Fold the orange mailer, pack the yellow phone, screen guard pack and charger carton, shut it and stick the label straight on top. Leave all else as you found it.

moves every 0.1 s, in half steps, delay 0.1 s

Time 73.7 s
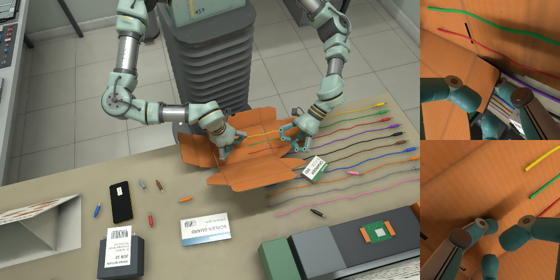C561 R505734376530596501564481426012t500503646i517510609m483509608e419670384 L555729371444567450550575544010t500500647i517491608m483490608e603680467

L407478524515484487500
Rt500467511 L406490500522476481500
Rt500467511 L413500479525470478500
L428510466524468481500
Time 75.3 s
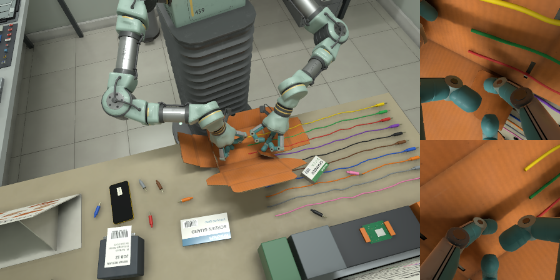C561 R506735376530595502564481426011t500502644i517510609m483509608e419670384 L537728372462579452549561562010t500500647i517491608m483490608e599676458

L561488533478530519500
L571494532480532518500
L580498540487536514500
L584502561492540509500
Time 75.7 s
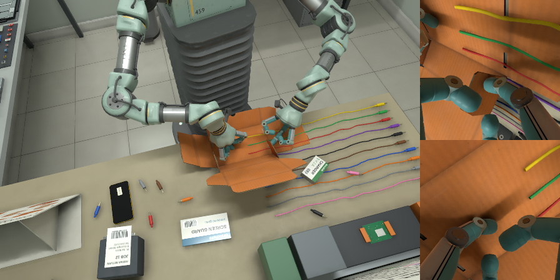C561 R506735376530596501564481426011t500502644i517510609m483509608e419670384 L546727377448571453552571548010t500500647i517491608m483490608e606676469

L581504587495542504500
L569508611496538501500
L549510629498528501500
L523510639498524501500
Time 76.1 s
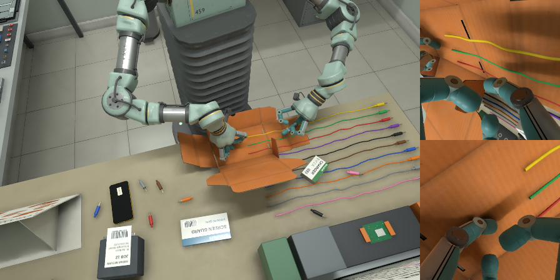C561 R506735376530596501564481426011t500502644i517510609m483509608e419670384 L558728391438569462559572536010t500500647i517491608m483490608e612674480

L494514641499526502500
L469514625499532504500
Rt500467512 L448514594500540506500
L441514548499542504500
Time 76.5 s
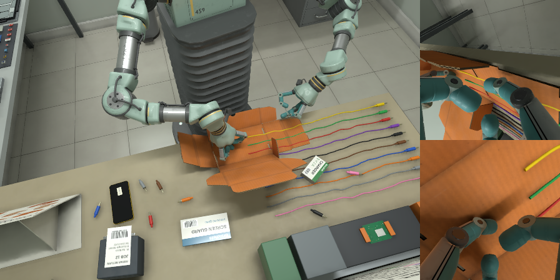C561 R506735376529596501564481426011t500502644i517510609m483509608e419670384 L557730409433568469562573528010t500500647i517491608m483490608e616674492

L441514498500536500500
L454506457500526500500
Rt500467513 L470488430499514502500
L475474418
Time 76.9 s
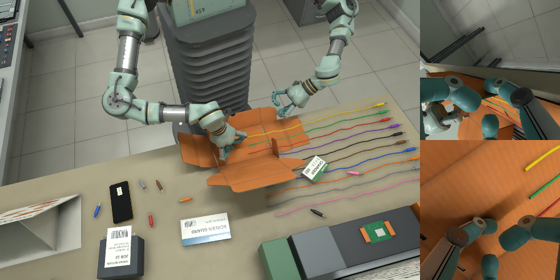C561 R506735376530596501564481426011t500502644i517510609m483509608e419670384 L549732410428567482565574516010t500500647i517491608m483490608e613677488

L466466416500502500500
Rt500466512 L450470425502504491500
Rt500465511 L431478441505510482500
L426488459505518474500
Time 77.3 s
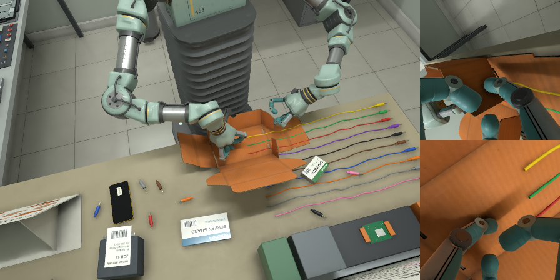C561 R505734376530596501564481426011t500502646i517510609m483509608e419670384 L544728399428568484566574515010t500501647i517491608m483490608e609677476

Rt500466511 L426496475504528472500
Rt500463512 L434502488503536472500t500499499
L442508500501542475500
Rt500462511 L450514508500540479500
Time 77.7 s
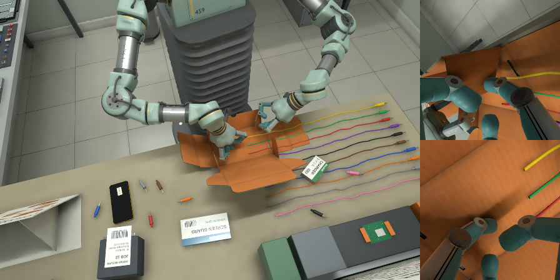C561 R506734375530595501564481426011t500502646i517510609m483509608e419670384 L534728395436577494577564506010t500500647i517491608m483490608e603674462

Rt500463511 L457518516499536484500
L467514516501526487500
Rt500466511 L479510512500516494500
Rt500467510
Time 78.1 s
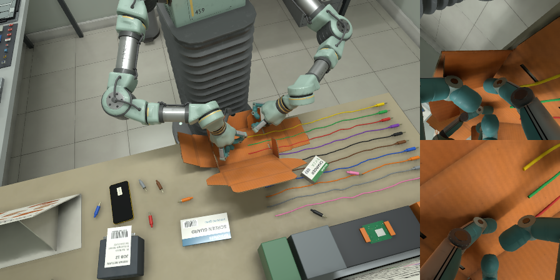C561 R506734375530595501564481426011t500501646i517510609m483509608e419670384 L528730397444582506582557491010t500500646i517491608m483490608e597673453

Lt500500501
L499500502
Rt500468511
L506494498501494502500
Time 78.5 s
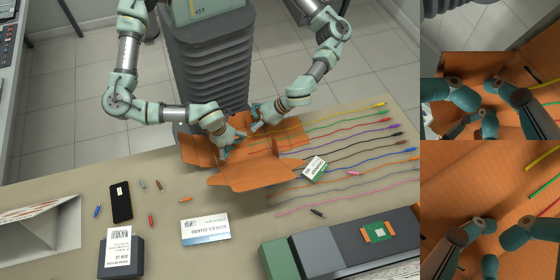C561 R506735376530595501564481426011t500501644i517510609m483509608e419670384 L527731398444583506582556490010t500499647i517491608m483490608e597673453

Rt500469512 L518488491499486504500t500501500
L531482485501474510500
L541480484500464515500
L552482492500458521500
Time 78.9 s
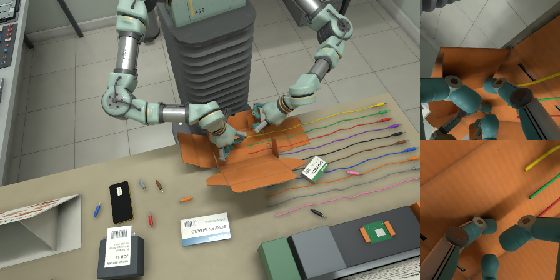C561 R506735376530595502564481426011t500502644i517510609m483509608e419670384 L530729396441581502581559496010t500499646i517491608m483490608e598673455

L561488503497456526500t500501501e546512581
L569488509496458530500
L570488511503460532500
L562482507510462535500t500500499
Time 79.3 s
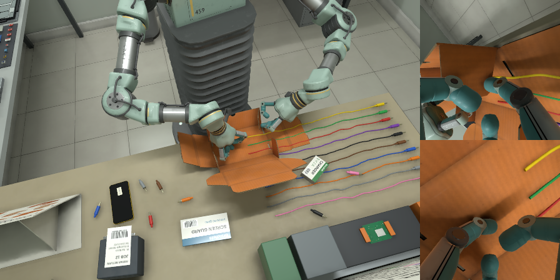C561 R506735376530596501564481426011t500502644i517510609m483509608e419670384 L538727395432573488572569513010t500501647i517491608m483490608e605674465

L554476501519462532500
L545472496524464533500
L535472492530466531500
L528474490532468531500
